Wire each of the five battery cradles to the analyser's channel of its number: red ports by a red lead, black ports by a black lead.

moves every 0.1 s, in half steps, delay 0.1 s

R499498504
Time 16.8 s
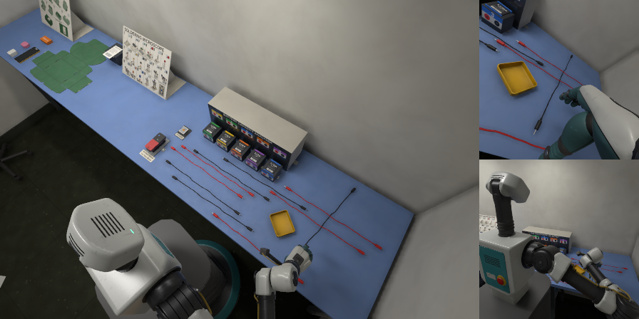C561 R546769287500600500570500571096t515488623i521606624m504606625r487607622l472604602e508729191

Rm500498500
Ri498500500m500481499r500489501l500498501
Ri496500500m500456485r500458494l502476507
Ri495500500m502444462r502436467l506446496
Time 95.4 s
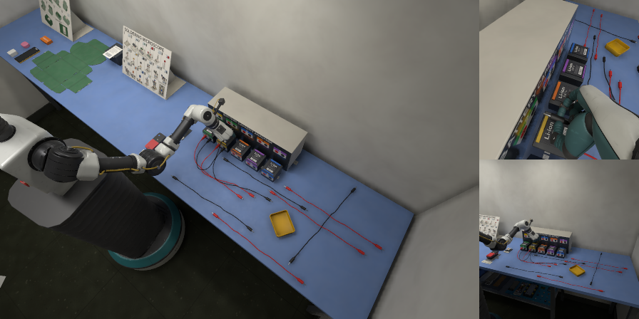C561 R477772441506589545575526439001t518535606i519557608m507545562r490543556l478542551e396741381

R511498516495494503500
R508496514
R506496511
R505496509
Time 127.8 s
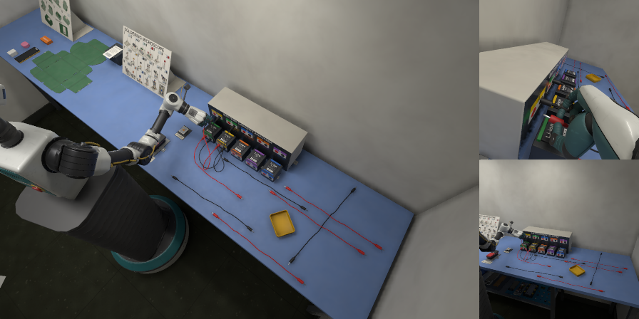C561 R452772461546588516574473439001t518533607i519554609m507545562r490543556l478542551e377748396

hold
hold
hold
R503494505495492503500
R508492512491484507500
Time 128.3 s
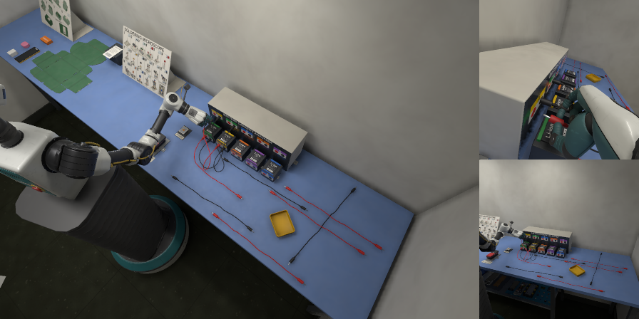C561 R452772461545588516575473439001t518533607i519554609m507545562r490543556l478542551e377748397

R512492514491486507500
R510494514493492503500
R506494511498496502500
R505494509
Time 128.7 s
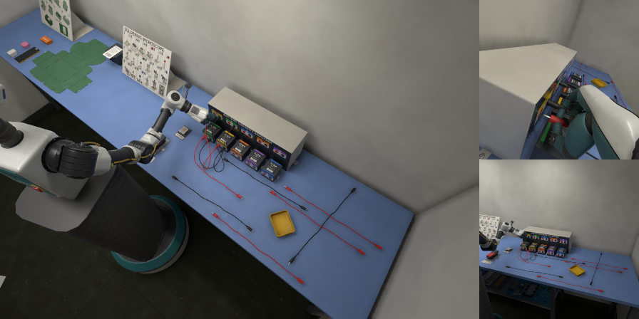C561 R454771464541590514580472448001t518533607i519554609m507545562r490543556l478542551e379746398

hold
R500496502t500505496i502488492m500500501
Rt500507495i502486490
Rt501509494i503485489
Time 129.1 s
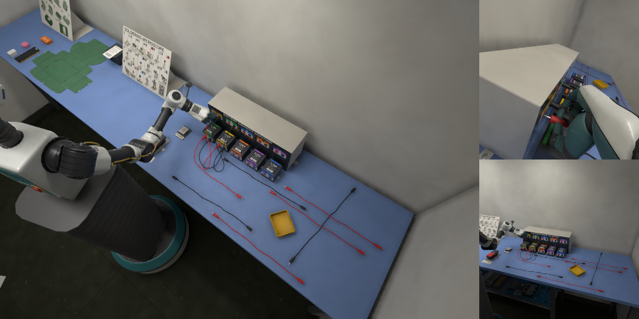C561 R455771464540590515581472448001t517533607i519554609m507545562r490543556l478542551e380746399

Rt501510493i504483488
Rt502512492i504482486
Rt502514491i505481485
Ri504482486
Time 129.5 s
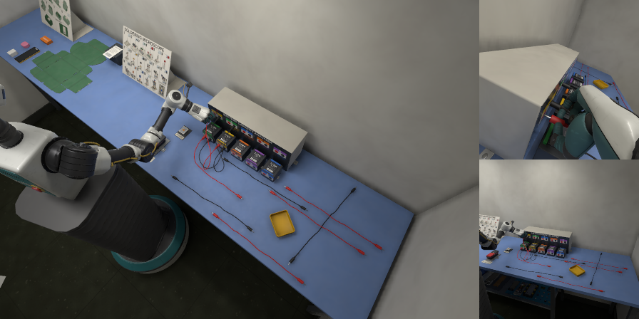C561 R455771464540590515581472448001t517533607i519554609m507545563r490543556l478542551e380746399

hold
hold
hold
hold
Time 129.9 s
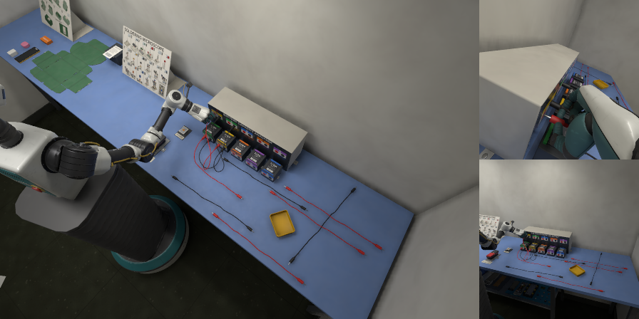C561 R455771464540590515581472448001t517533607i519554609m507545563r490543556l478542551e380746399

R496496497
R491496492
R490496490t501512493i503483488
R488496488t500507495i502487491m500500499
Rt500504497i502489493
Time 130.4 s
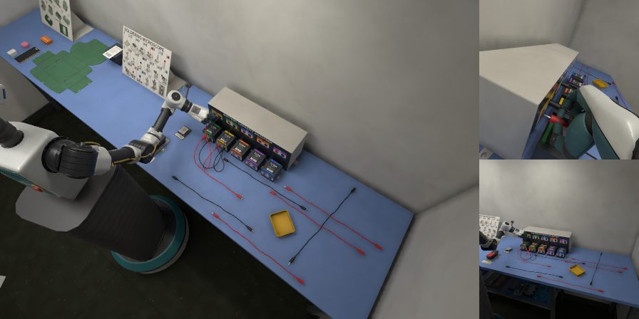C561 R454771463540590515581473448001t517533607i519554609m507545563r490543556l478542551e379747397

Ri502489492
hold
Rm500500501
hold
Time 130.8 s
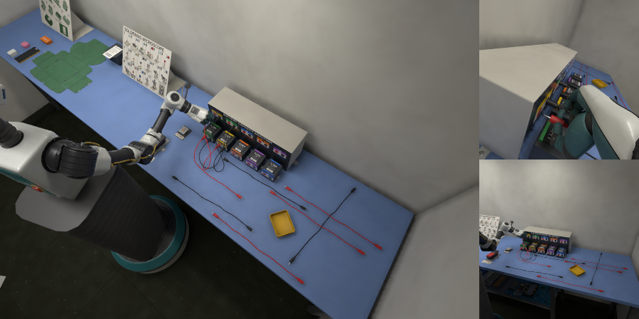C561 R453771463540590515581472448001t517533607i519554609m507545562r490543556l478542551e378747397

R500496500
R505496505498500502500
R509498508
R507498509
R503498507
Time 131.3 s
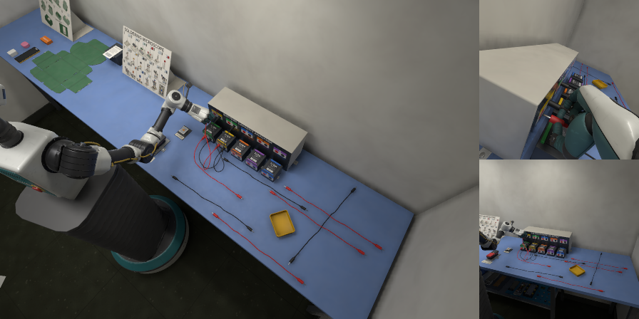C561 R455771464540591514581473448001t517533607i519554609m507545563r490543556l478542551e380746399

hold
R498496500500498500500
hold
R498496500
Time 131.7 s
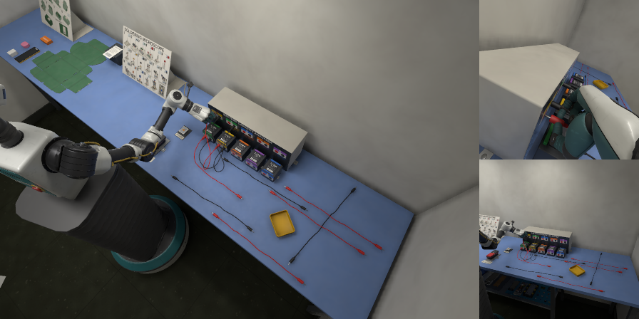C561 R455771464539591514581473449001t517533607i519554609m507545563r490543556l478542551e380745399

hold
Rt500506496i503487491
R493494503505498497500t500510493i504484488
R493492505509498493500t500513492i504481486
R495492507t501515490i505479483
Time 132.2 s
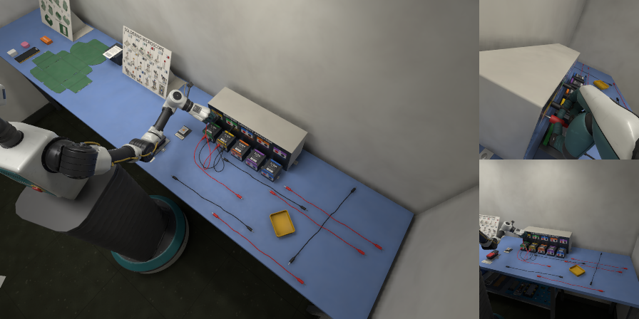C561 R455771465540590516581472449001t517533607i519554609m507545563r490543556l478542551e380746398

R496494510t501517488i505478481
R500494514t502519487i506476479
R502494514t502520486i506475477
R501492516i506476478
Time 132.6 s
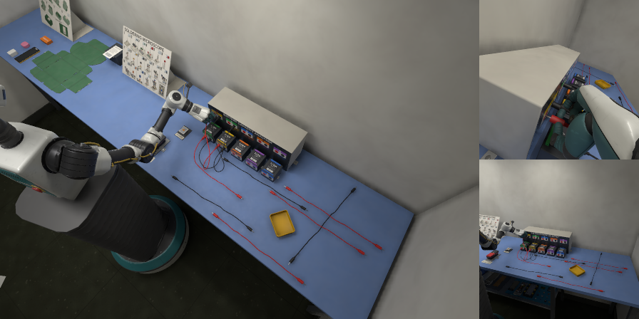C561 R456771465542589517581472448001t517534607i519554610m507545563r490543556l478542551e380746399

R501494516t503520486
R501494518
R502494521
R504494523
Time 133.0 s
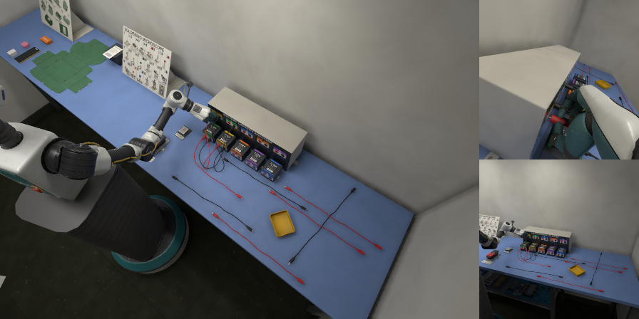C561 R456771466542589517581472448000t516535607i518555610m507545563r490543556l478542551e380744401

R506492525t504520485i506475479
R507494528
R505494527
hold
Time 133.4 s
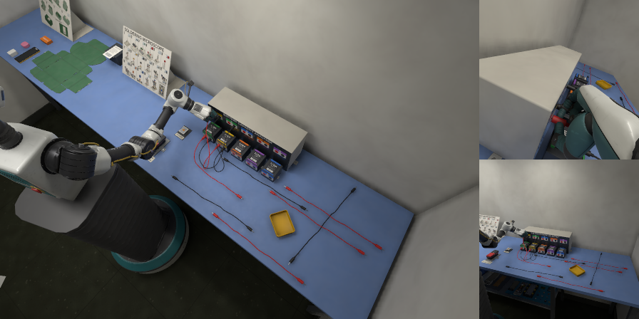C561 R457771468542589517581472448000t515535606i518555610m507545563r490543556l478542551e381742402

R502492521502496498500
R500494512509494495500
R496494501514492490500
R494494499512494492500
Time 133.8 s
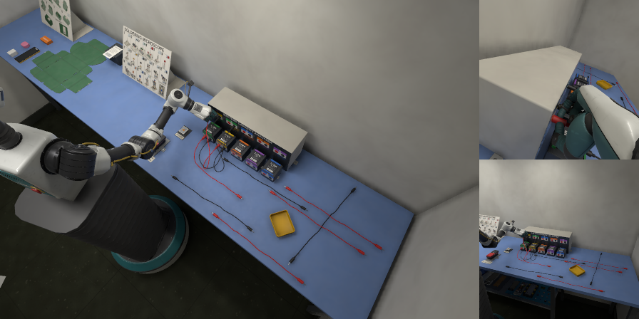C561 R457771468543588521581473448000t515535606i518556610m507545563r490543556l478542551e380745399

R496492501505496497500
hold
R495492505
hold
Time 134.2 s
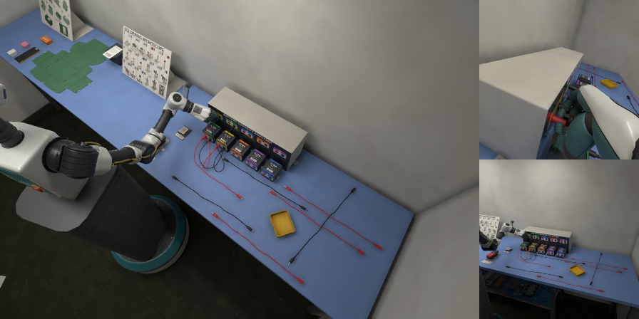C561 R457771468545586524581472448000t516535607i518556610m507545563r490543556l478542551e380747398

Rt502511494i503485491
R495492503t499500500i500499500
Rt500498500i500502500
Rt500495500i499504499
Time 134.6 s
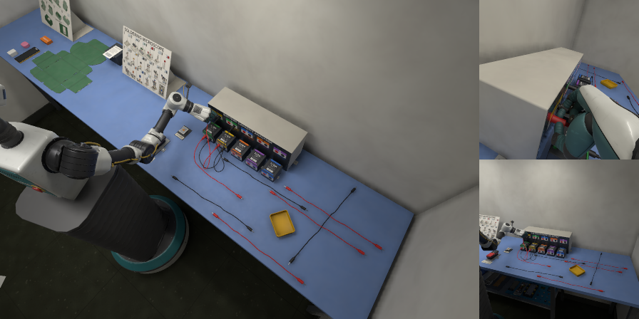C561 R457771468545586525581472448001t515534607i518556611m507545563r490543556l478542551e380746398

Rt501491500i499512498m500499503r500499502l500499501
Ri499512497m500499507r500498506l501497503
Rt501497500i499507498m500498507r500499504l500498504
Ri500501499m500500506r500497504l501498506
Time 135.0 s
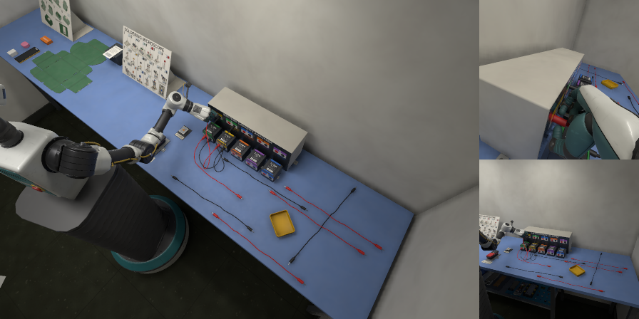C561 R457771469545586525581472449013t516527607i517566609m507544566r490542558l478541552e380746398

R493490495500502500500t501502500i500498500m500500505r500499505
R486478489502508502500l501500504
R485466481506514503500r500501503l500500502
R495460471508520503500r500500502l500500502
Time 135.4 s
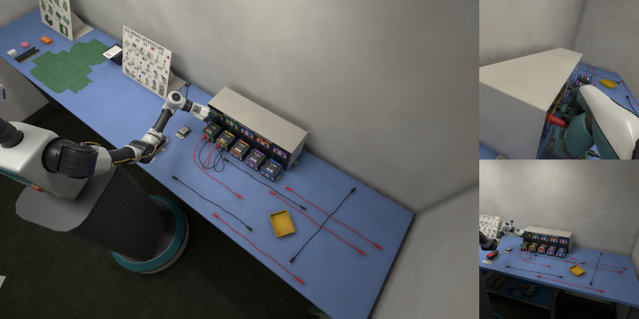C561 R455769467545586524580474446012t517528607i517567608m507543573r490540564l479539558e379746398

R515464452508528503500r500500501
R538472432508536503500
R558482415510542504500
R568492410511542504500
